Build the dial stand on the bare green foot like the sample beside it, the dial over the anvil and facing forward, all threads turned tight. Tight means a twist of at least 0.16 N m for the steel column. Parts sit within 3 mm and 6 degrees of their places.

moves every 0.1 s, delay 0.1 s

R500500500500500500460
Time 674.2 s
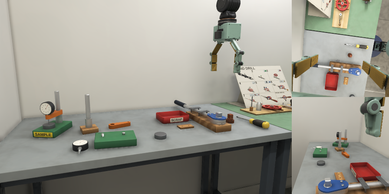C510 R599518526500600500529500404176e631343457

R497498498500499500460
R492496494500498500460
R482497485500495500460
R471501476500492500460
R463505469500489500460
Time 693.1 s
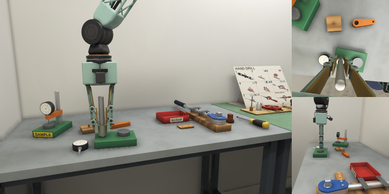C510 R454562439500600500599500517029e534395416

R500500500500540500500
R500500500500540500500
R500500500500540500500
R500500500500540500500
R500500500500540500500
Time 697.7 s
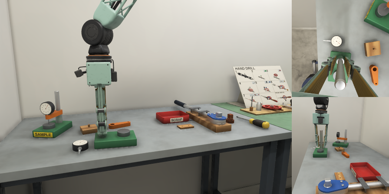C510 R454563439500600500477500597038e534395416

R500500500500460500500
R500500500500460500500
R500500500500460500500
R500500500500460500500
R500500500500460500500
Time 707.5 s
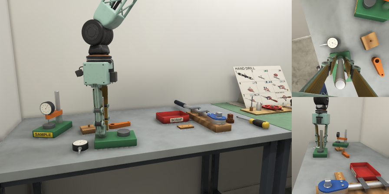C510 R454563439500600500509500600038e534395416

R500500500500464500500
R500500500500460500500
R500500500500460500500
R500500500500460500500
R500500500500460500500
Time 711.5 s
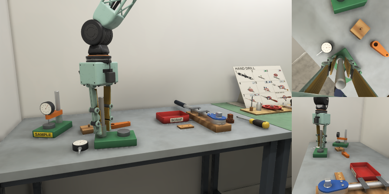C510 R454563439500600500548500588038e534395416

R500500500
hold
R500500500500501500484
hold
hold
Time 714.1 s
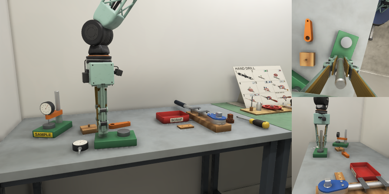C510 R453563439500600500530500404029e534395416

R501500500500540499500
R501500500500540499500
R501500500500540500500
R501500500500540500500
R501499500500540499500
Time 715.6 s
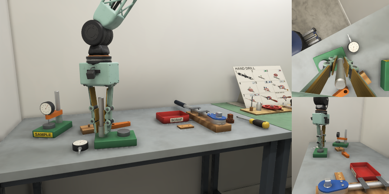C510 R454563439500600500408500539029e534395416

R500499500500540500500
R500499500500540500500
R500499500500540500500
R500499500500540500500
R500499500500540500500
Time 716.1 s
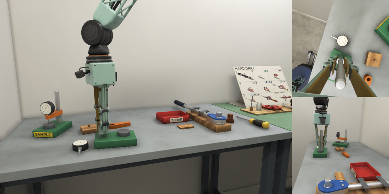C510 R454563439500600500460500592029e534395416

R500499500500540500500
R500499500500531500500
R500499500500515500500
hold
hold
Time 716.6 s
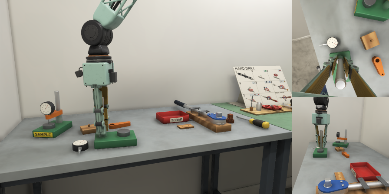C510 R454563439500600500510500600029e534395416

hold
hold
R500498500
hold
hold
R500498500500500500510
R500498500500500500509
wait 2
R500500500500491500500
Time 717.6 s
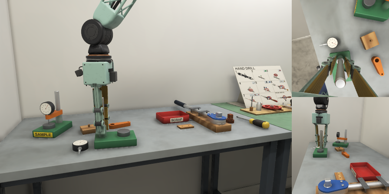C510 R454562439500600500510500600038e534395416

R500501500500475500500
R500500500500463500500
R500500500500460500500
R500500500500460500500
R500500500500460500500
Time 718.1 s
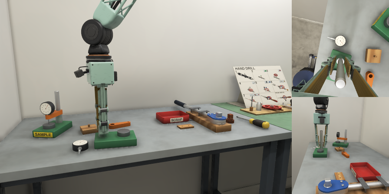C510 R454562439500600500456500590038e534395416

R500500500499460500500
R500500500499460500500
R500500500500460500500
R500500500500460500500
R500500500500460500500
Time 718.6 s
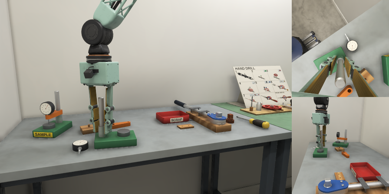C510 R454562439500600500409500542038e534395416

R500500501500460500500
R500500500500460500500
R500500500500460500500
R500500500500460500500
R500500500500460500500
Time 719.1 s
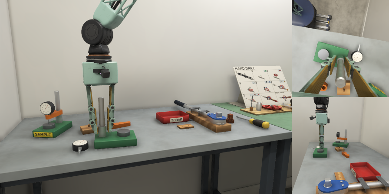C510 R454562439500600500408500461038e534395416

R500500500500460500500
R500500500500460500500
R500500500500460500500
R500500500500460500500
R500500500500460500500
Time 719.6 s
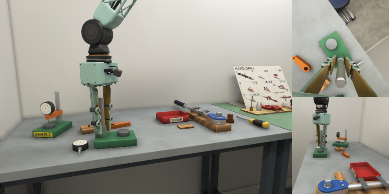C510 R454562439500600500453500412038e534395416

R500500500500460500500
R500500500500460500500
R500500500500460500500
R500500500500461500500
R500500500500461500500
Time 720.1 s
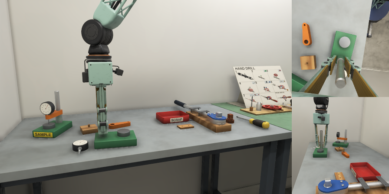C510 R454562439500600500534500406038e534395416

R500500500500460500500
R500500500500460500500
R500500500500460500500
R500500500500460500500
R500500500500460500500
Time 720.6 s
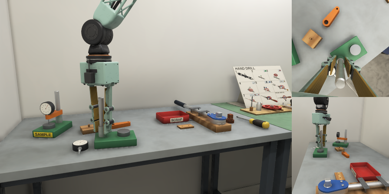C510 R454562439500600500589500455038e534395416

R500500500500460500500
R500500500500460500500
R500500500500460500500
R500500500500460500500
R500500500500460500500
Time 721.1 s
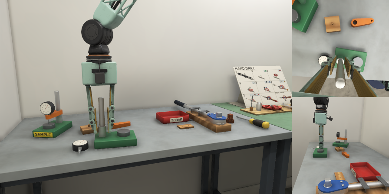C510 R454562439500600500596500528038e534395416

R500500500500460500500
R500500500500460500500
R500500500499460500500
R500500500499469500500
R500500500500485500500
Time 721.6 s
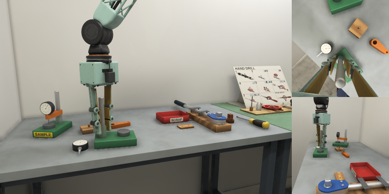C510 R454562439500600500551500586038e534395416

hold
hold
hold
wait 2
R500501500
hold
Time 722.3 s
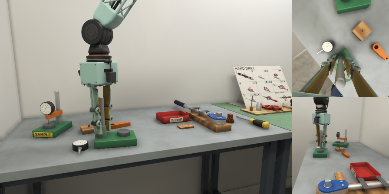C510 R454562439500600500545500589038e534395416

hold
hold
R500500500500500500484
hold
hold
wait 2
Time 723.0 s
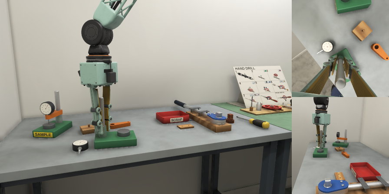C510 R454563439500600500545500589029e534395416

hold
R500500500500503500500
R500500500500517500490
R500500500500532500500
R500500500500539500500
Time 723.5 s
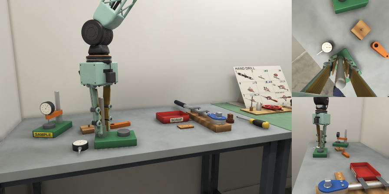C510 R454563439500600500554500584029e534395416

R500500500500540500500
R500500500500540500500
R500500500500540500500
R500500500500540500500
R500500500500540500500
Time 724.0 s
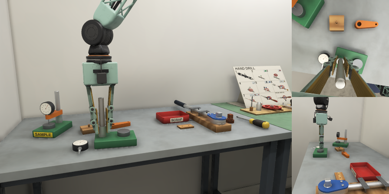C510 R454563439500600500597500525029e534395416

R500500500500540500500
R500500500500540500500
R500500500500540500500
R500500500500540500500
R500500500500540500500
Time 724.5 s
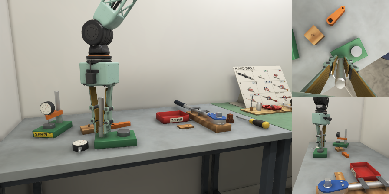C510 R454563439500600500591500458029e534395416

R500500500500540500500
R500500500500540500500
R500499500500540500500
R500499500500540500500
R500499500500540500500
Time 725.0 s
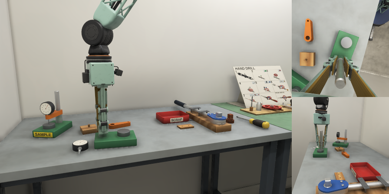C510 R454563439500600500530500405029e534395416

R500499500500540500500
R500499500500540500500
R500499500500540500500
R500499500500540500500
R500499500500540500500
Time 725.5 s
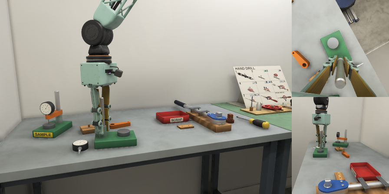C510 R454563439500600500463500407029e534395416

R500499500500540500500
R500499500500540500500
R500499500500540500500
R500499500500540500500
R500499500500539500500
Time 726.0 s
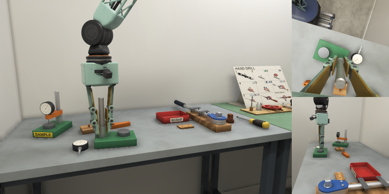C510 R454563439500600500406500465029e534395416

R500499500500540500500
R500499500500540500500
R500499500500540500500
R500499500500540500500
R500499500500540500500
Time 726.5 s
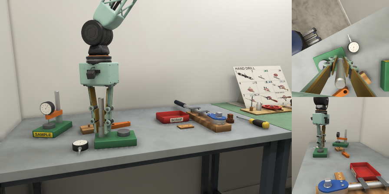C510 R454563439500600500408500538029e534395416

R500499500500540500500
R500499500500540500500
R500499500500540500500
R500499500500540500500
R500499500500540500500
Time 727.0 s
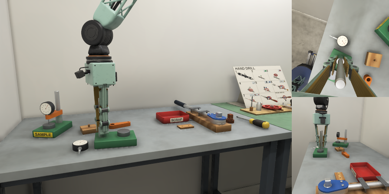C510 R454563439500600500459500591029e534395416

R500499500500537500500
R500499500500523500500
R500499500500508500500
hold
hold
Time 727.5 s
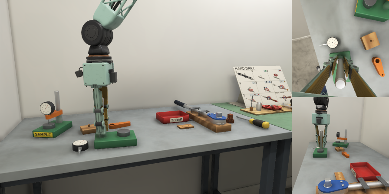C510 R454563439500600500509500600029e534395416

hold
hold
R500498500
hold
hold
R500498500500500500510
R500498500500500500509
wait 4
